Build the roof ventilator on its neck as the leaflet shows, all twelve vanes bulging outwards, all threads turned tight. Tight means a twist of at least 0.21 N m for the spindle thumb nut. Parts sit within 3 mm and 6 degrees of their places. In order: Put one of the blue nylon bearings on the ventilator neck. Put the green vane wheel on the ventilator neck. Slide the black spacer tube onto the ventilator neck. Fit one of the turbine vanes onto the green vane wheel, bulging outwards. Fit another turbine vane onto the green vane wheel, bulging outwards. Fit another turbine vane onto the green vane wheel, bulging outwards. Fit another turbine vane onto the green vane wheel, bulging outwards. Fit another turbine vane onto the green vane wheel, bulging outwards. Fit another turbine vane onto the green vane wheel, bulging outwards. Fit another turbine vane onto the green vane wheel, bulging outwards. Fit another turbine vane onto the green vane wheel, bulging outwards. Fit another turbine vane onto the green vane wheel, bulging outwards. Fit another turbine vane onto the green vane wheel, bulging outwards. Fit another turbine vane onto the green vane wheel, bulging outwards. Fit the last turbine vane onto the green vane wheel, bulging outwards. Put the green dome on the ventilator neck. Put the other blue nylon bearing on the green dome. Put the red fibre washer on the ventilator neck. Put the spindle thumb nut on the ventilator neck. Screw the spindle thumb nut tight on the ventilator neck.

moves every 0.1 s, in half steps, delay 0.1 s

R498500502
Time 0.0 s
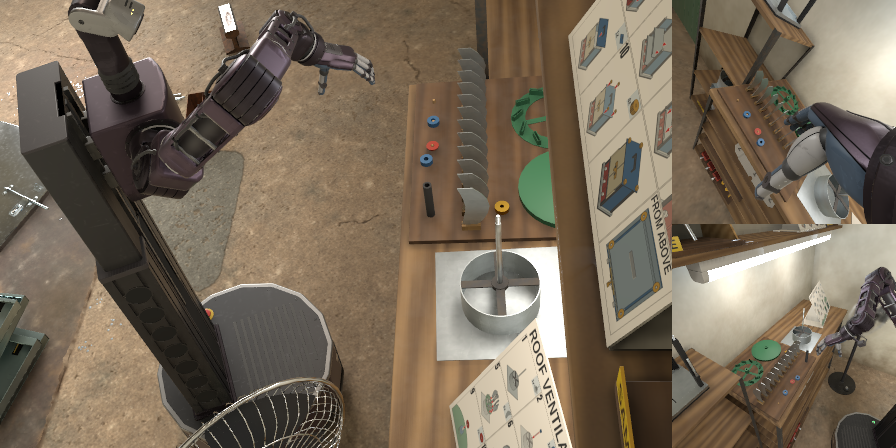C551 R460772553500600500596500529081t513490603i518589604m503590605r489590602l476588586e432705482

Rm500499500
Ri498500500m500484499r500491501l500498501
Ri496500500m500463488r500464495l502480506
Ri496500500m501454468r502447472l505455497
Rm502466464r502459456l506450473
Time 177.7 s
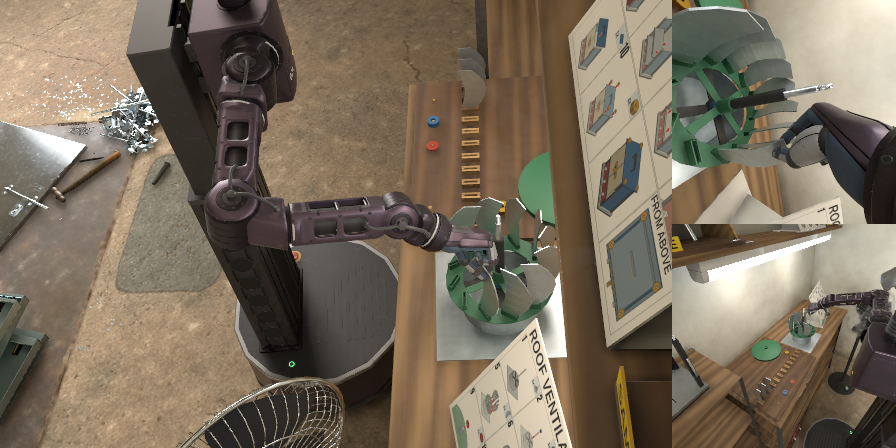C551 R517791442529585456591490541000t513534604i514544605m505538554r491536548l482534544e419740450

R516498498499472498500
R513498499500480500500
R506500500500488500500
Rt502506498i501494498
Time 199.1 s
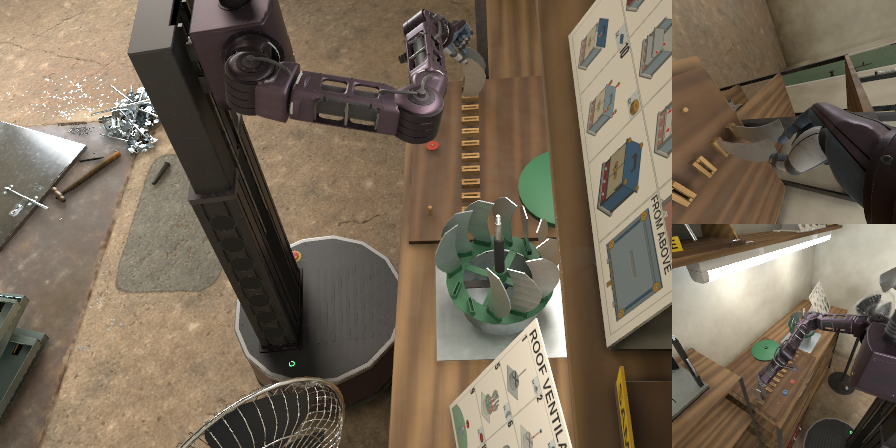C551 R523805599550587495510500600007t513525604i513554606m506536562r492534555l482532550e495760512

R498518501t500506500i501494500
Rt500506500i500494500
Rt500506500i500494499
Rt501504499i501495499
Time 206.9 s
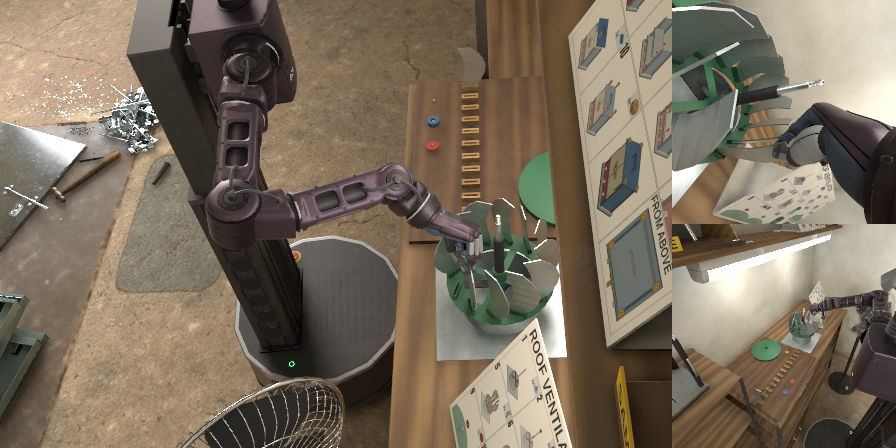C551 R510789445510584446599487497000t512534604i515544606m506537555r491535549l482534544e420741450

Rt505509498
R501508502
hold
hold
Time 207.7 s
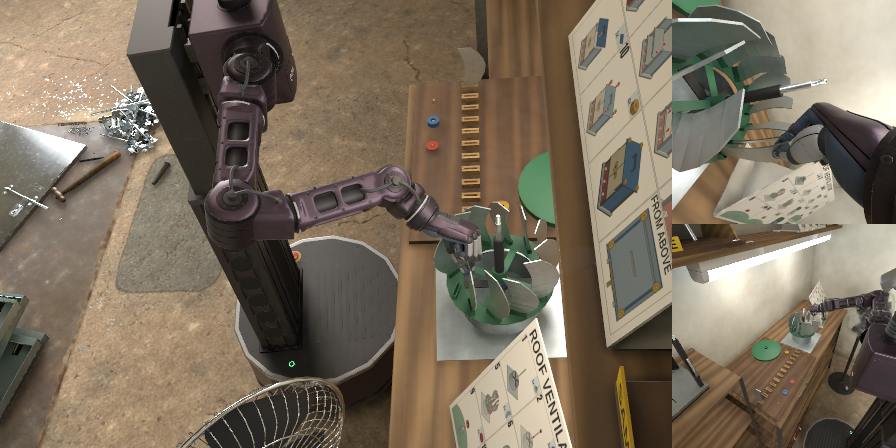C551 R510790445511584446599485497000t512535605i515544606m506537555r491535549l482534544e419741450

R501492502
R501488502
R501486502
R501488502
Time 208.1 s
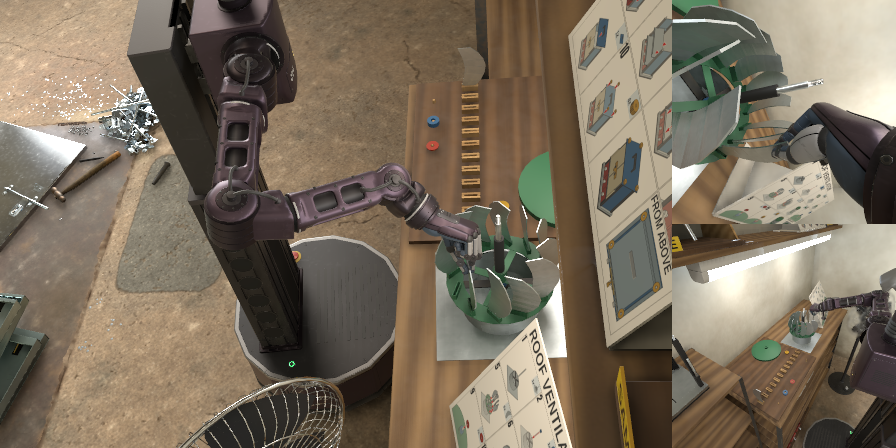C551 R510789445510584446599486497000t513534605i515544606m506537555r491535549l482534544e419741450

hold
hold
hold
hold
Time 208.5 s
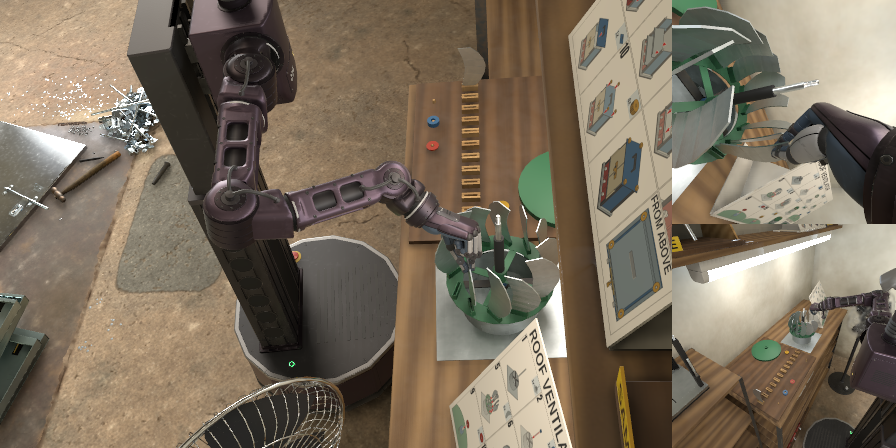C551 R510788445511584446599486497000t513534605i515544606m506537555r491535549l482534544e419741450

hold
R500498504
hold
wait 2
R499496496
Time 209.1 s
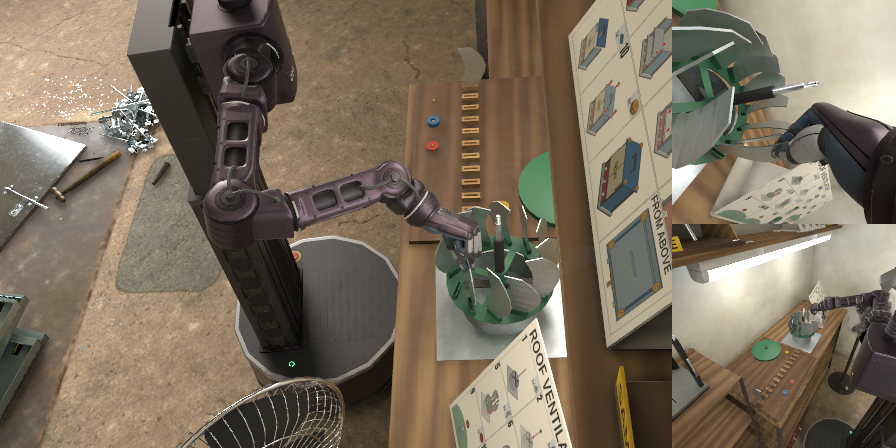C551 R510788445511584446599486497000t513534605i515544606m506537555r491535549l482534544e419741450

R497496493
R497498493
R497502499
R499506503
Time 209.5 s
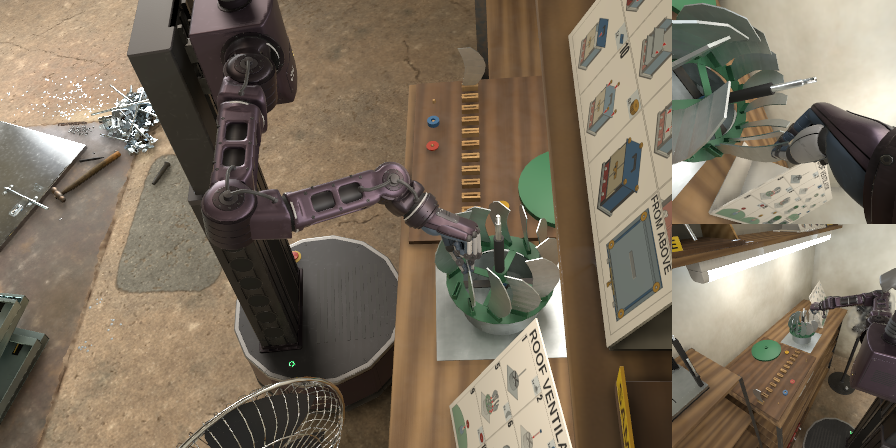C551 R509787444511584446599486497000t513534605i515544606m506537555r491535549l482534544e418741450

R500510504
R501512504498500501500
R501512504
R500512506494500500500
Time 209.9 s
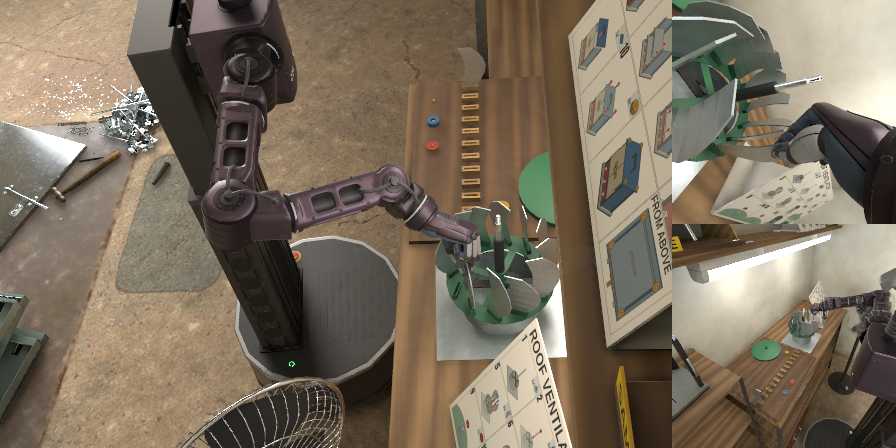C551 R509789444511584446599486497000t513534605i515544606m506537555r491535549l482534544e418741450

R500512511491498499500
R501510513491498499500
R500508511494500500500
R500506506
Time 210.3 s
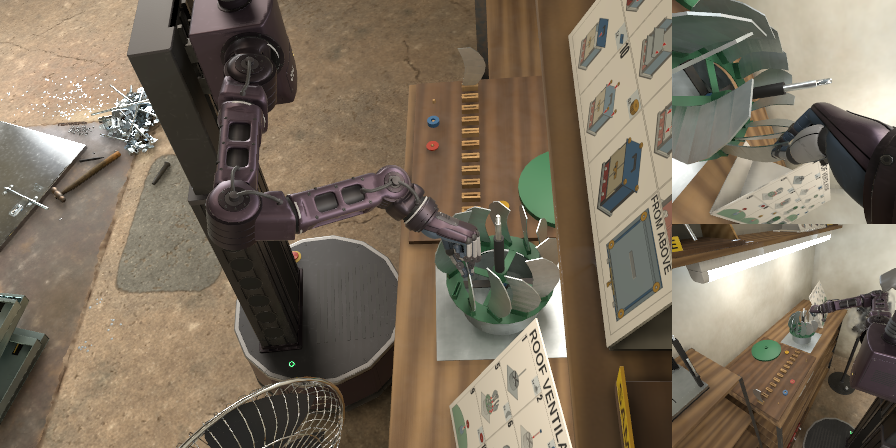C551 R509791445511581442599485498000t513534605i515544606m506537555r491535549l482534544e419741450

R500504504498500501500
hold
hold
hold
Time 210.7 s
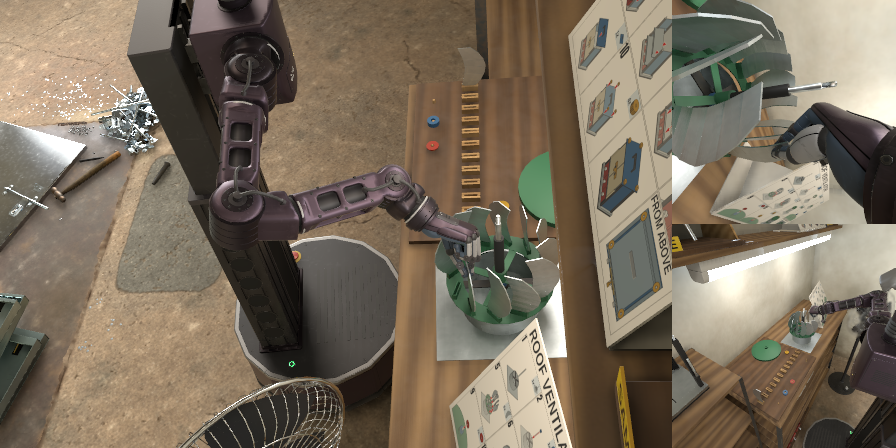C551 R509792446511580441599486498000t513534605i515544606m506537555r491535549l482534544e420741450

R506498504498498501500
R512498504498494501500
R518498502500488500500
R518500495500480500500
R516500492500472500500
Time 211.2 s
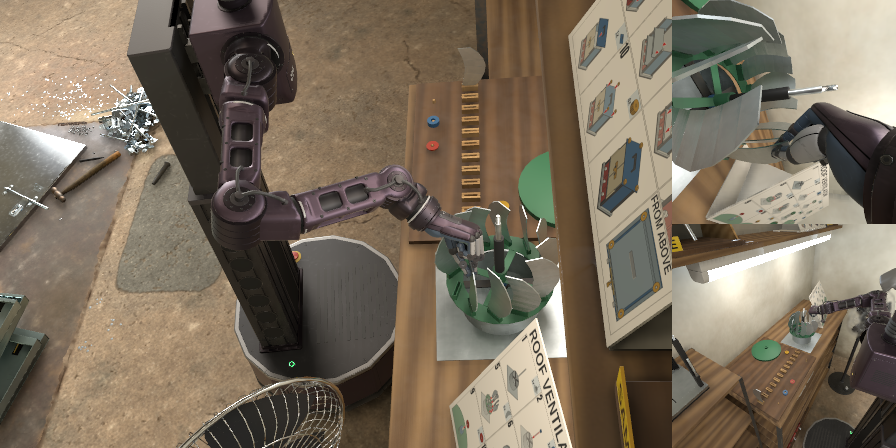C551 R511792446513580441599486502000t513534605i515544606m506537555r491535549l482534544e421742450

R513500491500468500500
R515500490502464499500
R518500491502462499500
R518498491499464498500
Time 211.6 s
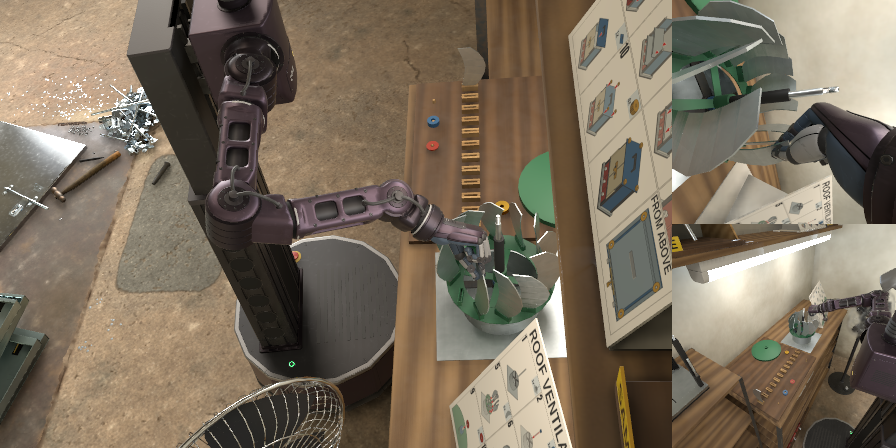C551 R514792444524580445597486522000t513534605i515543606m506537555r491535549l482534544e419741450

R516500492499468498500
R513498495500474500500
R509498496500480500500
hold
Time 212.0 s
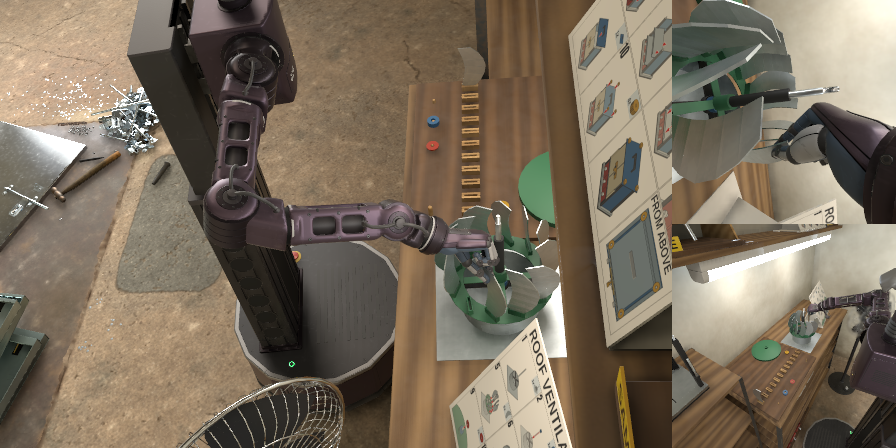C551 R518792442535580452590486542000t513534605i515544606m506537555r491535549l482534544e418740450

R502498499t503508497i500494498
Rt501503499i500498499
Rt500499500i500501500
Rt500497500i500503500
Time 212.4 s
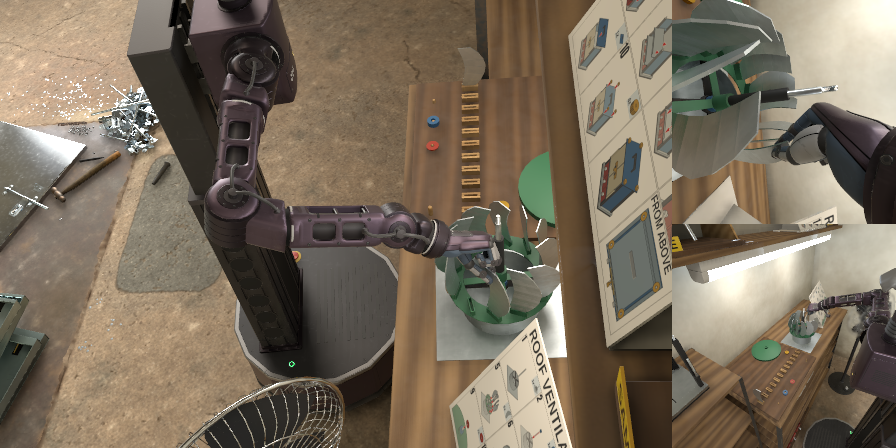C551 R519792442538580453588486546000t513533605i515544606m506537555r491535549l482534544e419740450

Rt501496500i500506501
Rt501491499i498515500m500499503r500500502l500500502
Ri498513499m500500505l500500503
Rt499496499i498506498m500500505r501498503l500499502
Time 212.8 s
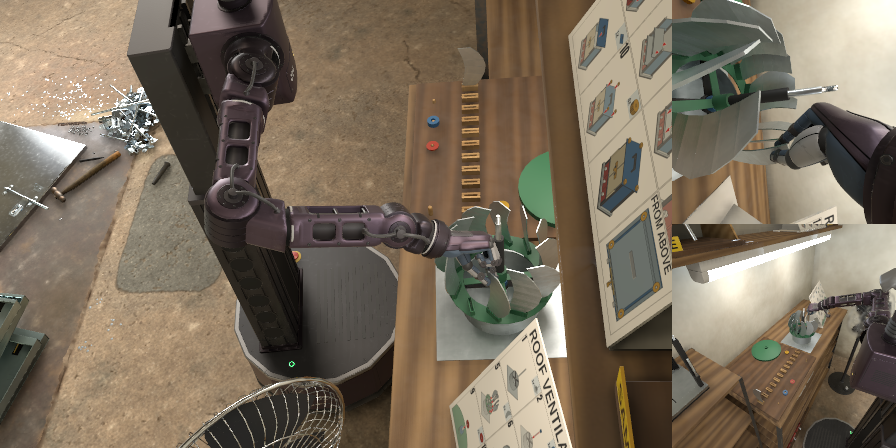C551 R519792442538580453588486546002t513528605i515548607m506537555r491535549l482534544e419740450

Rt499500500m500500502r500498503l500500501
Rm500500502r500499503l500500501
Rl500500501
Rt500501500m500500502r500500502l500500501
Rl500500501
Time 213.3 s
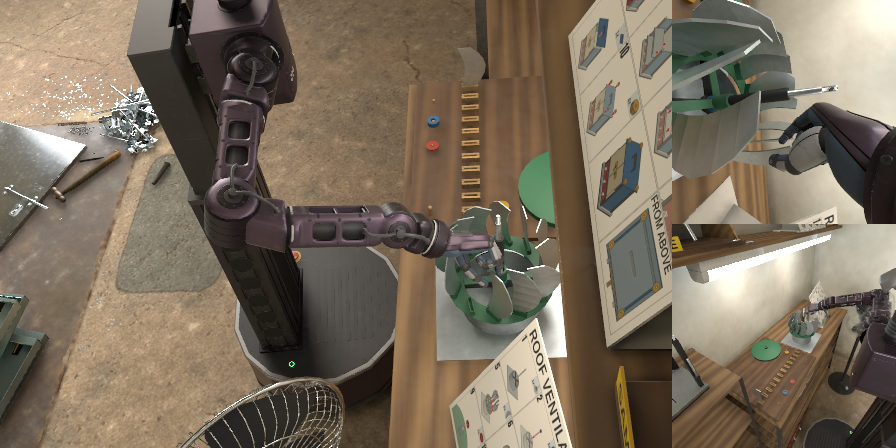C551 R519792442538580453588486546009t512524605i513554605m506537561r492533554l481534548e419740450

Rl501499502
Rl501499502
Rr500501501
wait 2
R500482504
R497466508500498500500t500499500
R490460525500494496500
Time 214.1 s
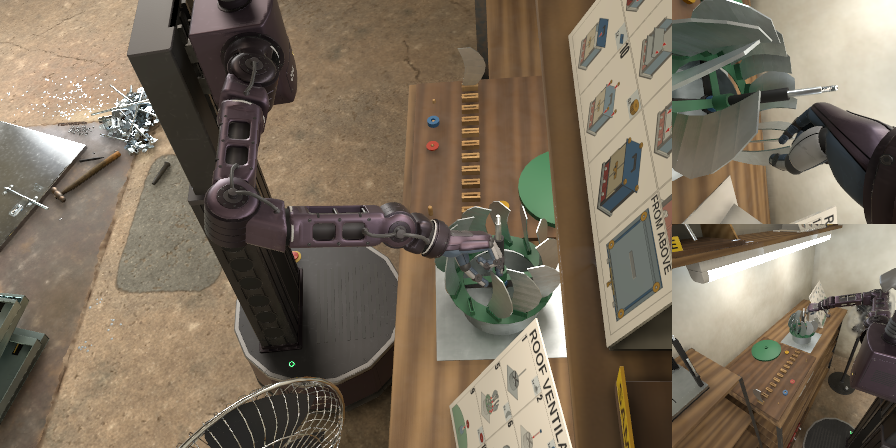C551 R519791442538580453588486546008t512525605i513554605m506537562r492534556l482533550e419739450

R482466548503488490500
R475468580504480483500e458496503
R470472606505474481500e455502505
R481478629505470485500e477512502
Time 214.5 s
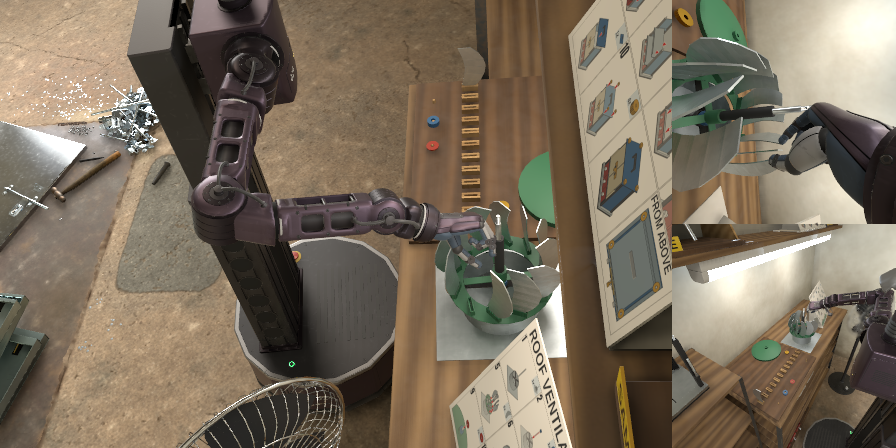C551 R516784449545578457583480552009t512524605i513554605m506537562r492534556l482533550e413737450

R496490641503472492500
R513498645502474499500
R520502647501474502500
R526504644500476504500
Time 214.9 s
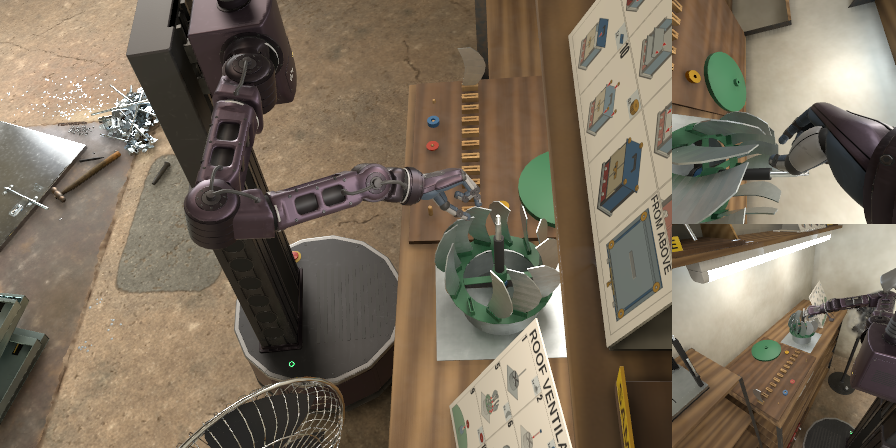C551 R514781475557575468571474565009t512524605i513554605m506537562r492534556l482533550e413740450

R525506638500478504500
R525506625500480506500
R521506610500484506500
R521506603500484506500
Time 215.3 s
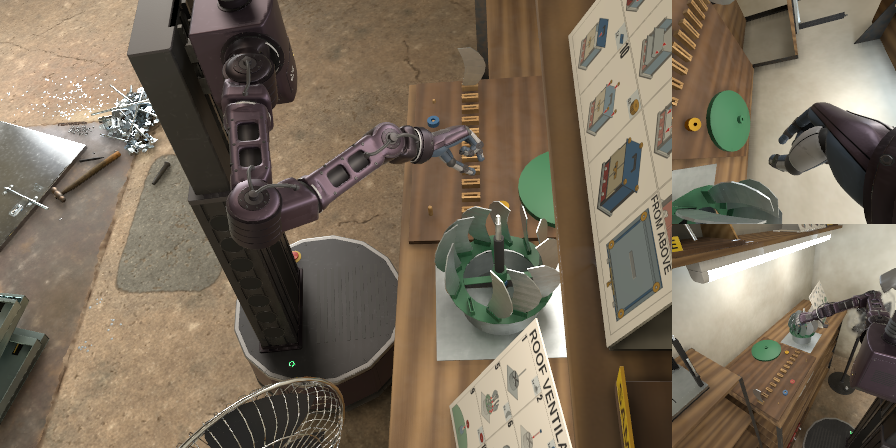C551 R519782501559577476561476575009t512524605i513554605m506537562r492534556l482533550e430743450

R521506605500484504500
R523508615498482505500e605508534
R524510630498480507500
R524512639497480508500
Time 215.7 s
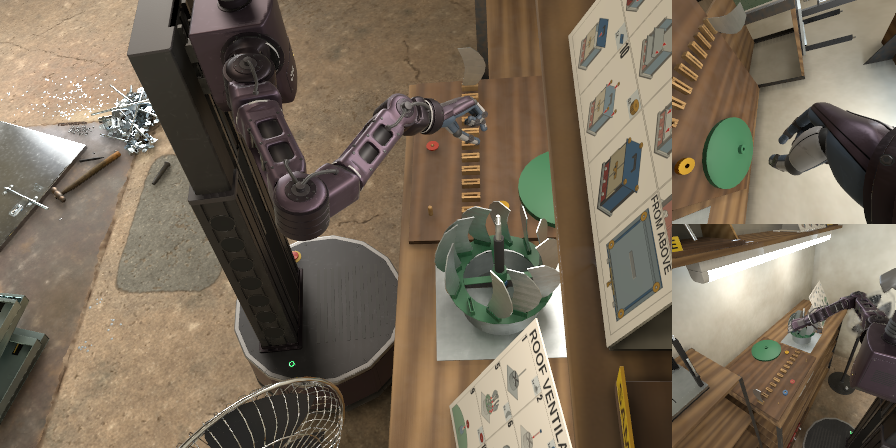C551 R523784521558579482554478581009t512524605i513554605m506537562r492534556l482533550e449746455

R519514645497478508500
R515516644496478506500
R511518644496476506500e603506595
R506522643494476507500
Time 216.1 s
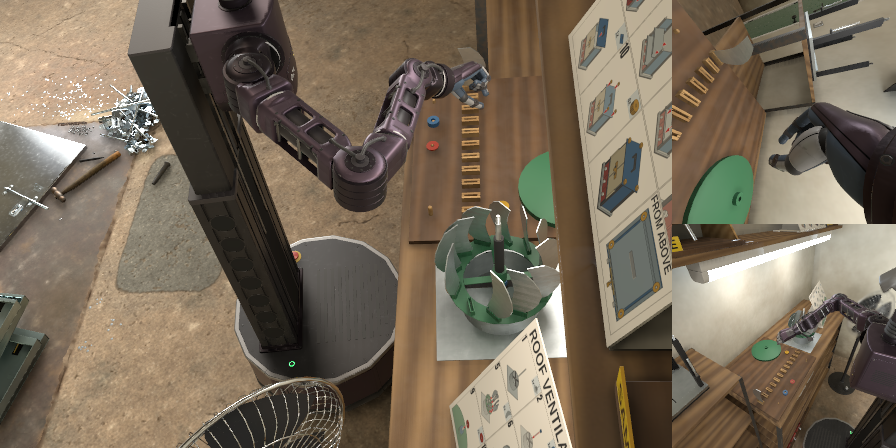C551 R527787548556582488543483589009t512524605i513554605m506537562r492534556l482533550e472748469

R501524641492476507500
R495526641490476508500
R488530640490476508500
R484534641490476506500
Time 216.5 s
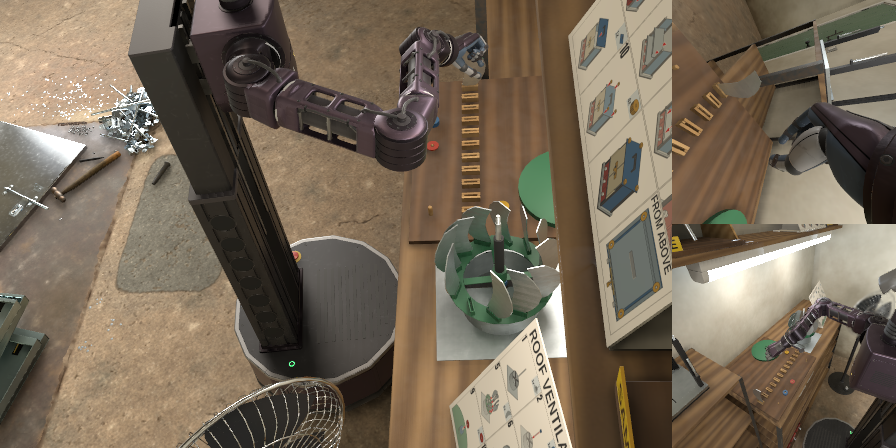C551 R528791575553584493529490595009t512524605i513554605m506537562r492534556l482533550e489749490

R482534636490478506500e539506629
R482532621491480505500e527502614
R486528596493484503500
R489528560494488502500
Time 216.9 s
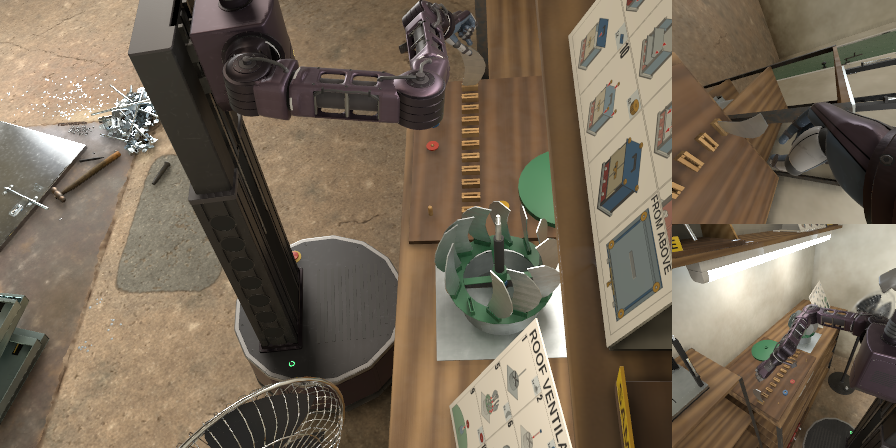C551 R525798601550586494516498599009t512524605i513554605m506537562r492534556l482533550e497750514

R494522530
R497516510
R499508503
hold
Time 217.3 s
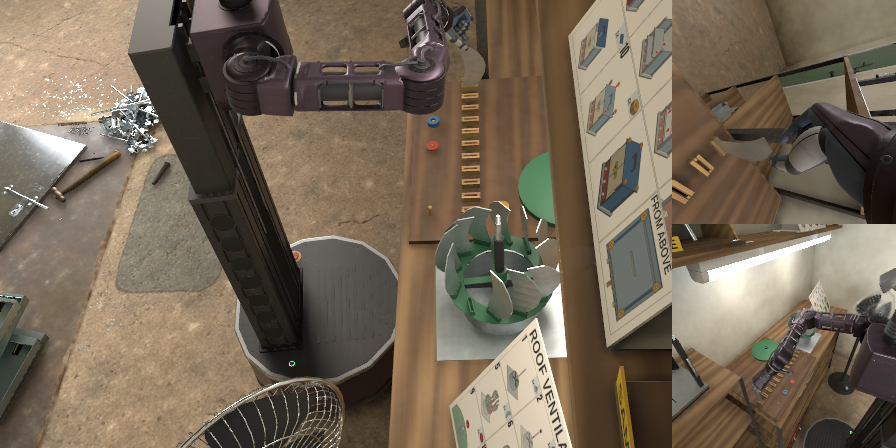C551 R524803609550587494510501599009t512524605i513554605m506537562r492534556l482533550e498752522

hold
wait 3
R496500501
hold
hold
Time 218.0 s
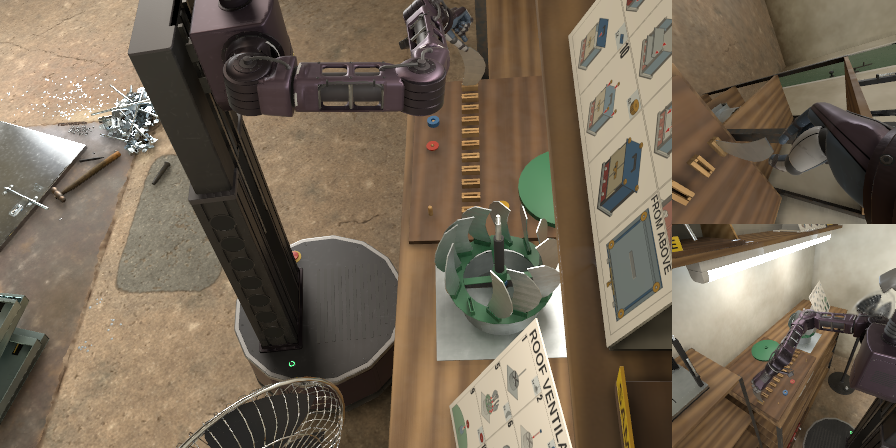C551 R524803609550587495510500599009t512524605i513554605m506537562r492534556l482533550e498753522

hold
R498512501
R498524501t500506500i500497501
R497532499
R496530500t500506500i500495500
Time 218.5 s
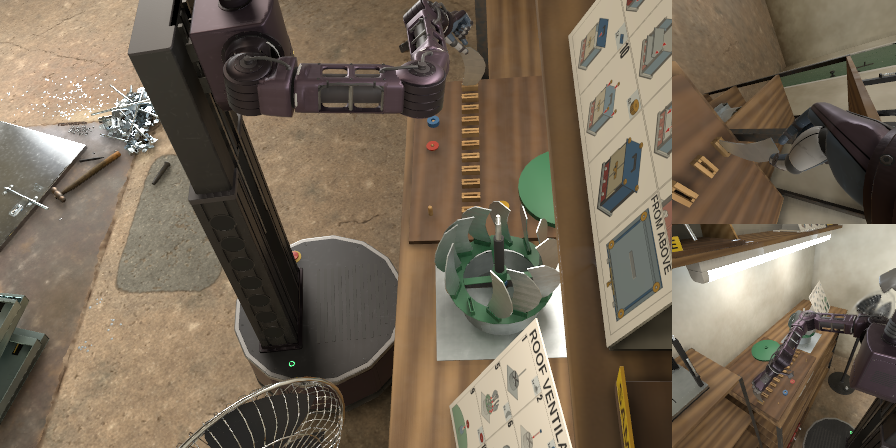C551 R524806609550587495510500599006t512527605i513553606m506537562r492534556l482533550e497754522

R498520501t500506500i501493500
R498508501t500506500i501494500
Rt500506500i501494500
Rt501504499i501495499
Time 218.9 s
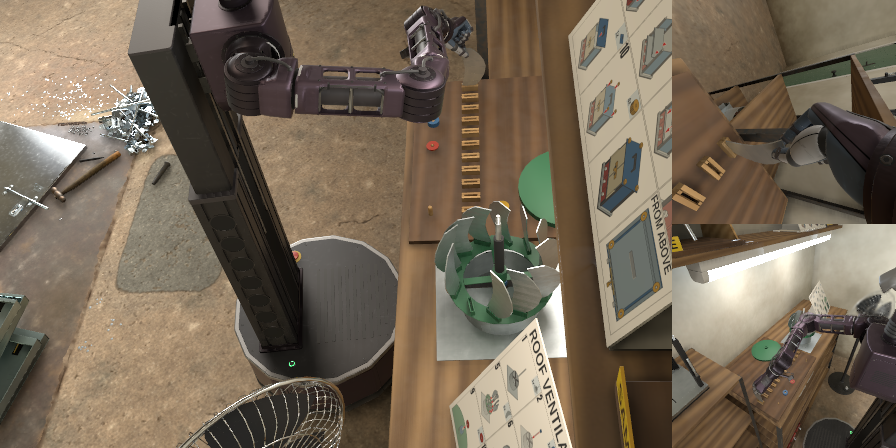C551 R524809609550587495510500599000t512533605i514547606m506537562r492534556l482533550e497757523

Rt501508497i501491497m500500499r500500498l500500499
Rm500500497l500500498
Rt501510497i502491497r500500497
Rm500500497l501500498
Rm500500497r500500498l501501498
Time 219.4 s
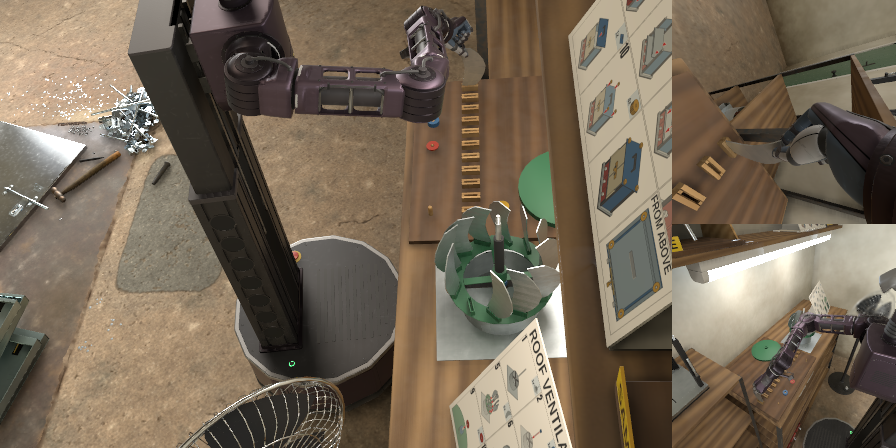C551 R524809609550587495510500599000t513534605i514545606m506537559r492534554l482533548e497757522

Rr500500498
Rm500500497r500500498l500500498
hold
Rr500500498l500500498
R498490501
